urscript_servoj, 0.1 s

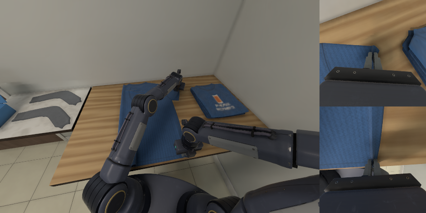R joints -18 12 25 128 -24 57 38, 268 -72 14, 0 0 -100, 35 -93 0, 5. L joints -19 73 0 30 -28 47 13, 788 -12 18, 60 -13 -79, -22 -98 0, 5. Torso joints 340. Base. Head 10 46. Camera 52 13 555, 68 12 -72, 17 -99 0
servoj([-0.3092, 0.2155, 0.4296, 2.2387, -0.4187, 0.9922, 0.6589]) # right
rq_move(243) # right
servoj([-0.3358, 1.2678, 0.0083, 0.5175, -0.4845, 0.8262, 0.2311]) # left
rq_move(244) # left
set_torso([0.340])
set_base([0.000, 0.000, 0.0000])
set_head([0.1730, 0.8015])

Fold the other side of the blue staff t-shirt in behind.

servoj([-0.3130, 0.2232, 0.4293, 2.2414, -0.4219, 0.9836, 0.6699]) # right
servoj([-0.3328, 1.2686, 0.0085, 0.5176, -0.4843, 0.8275, 0.2276]) # left
rq_move(241) # left
set_base([0.000, 0.000, 0.0001])
